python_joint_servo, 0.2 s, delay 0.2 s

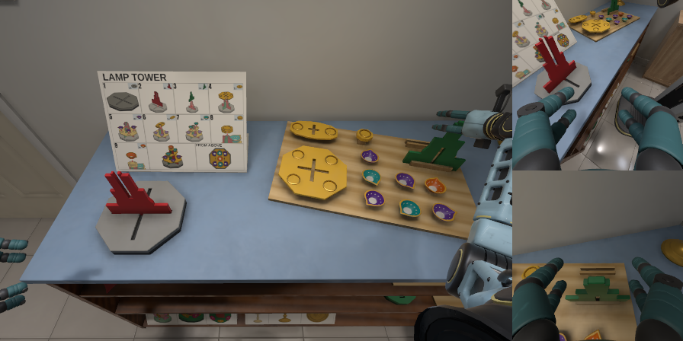R joints 15 35 44 81 30 -63 72, 495 -707 980, 72 -39 -57, -48 -88 0, 93, tips 19 -55 131, 19 55 131, -19 55 131, -19 -55 131. L joints -31 55 38 113 115 -86 19, 363 324 993, 21 -79 -58, -96 -26 0, 64, tips 19 40 131, 19 -40 131, -19 -40 131, -19 40 131. Torso joints 712. Base. Head -15 49. Camera 127 -21 1409, 63 -17 -76, -27 -96 0
right.servo_j([0.260, 0.603, 0.771, 1.421, 0.526, -1.107, 1.261])
right.gripper.move(0.093)
right.move_thumb(0.019, -0.055, 0.131)
right.move_index(0.019, 0.055, 0.131)
right.move_middle(-0.019, 0.055, 0.131)
right.move_ring(-0.019, -0.055, 0.131)
left.servo_j([-0.536, 0.954, 0.665, 1.971, 2.013, -1.497, 0.329])
left.gripper.move(0.064)
left.move_thumb(0.019, 0.040, 0.131)
left.move_index(0.019, -0.040, 0.131)
left.move_middle(-0.019, -0.040, 0.131)
left.move_ring(-0.019, 0.040, 0.131)
torso.move(0.712)
base.move(0.000, 0.000, 0.000)
head.move(-0.270, 0.860)

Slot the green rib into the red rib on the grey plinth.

right.servo_j([0.253, 0.590, 0.773, 1.405, 0.527, -1.082, 1.249])
right.gripper.move(0.094)
left.move_thumb(0.019, 0.041, 0.131)
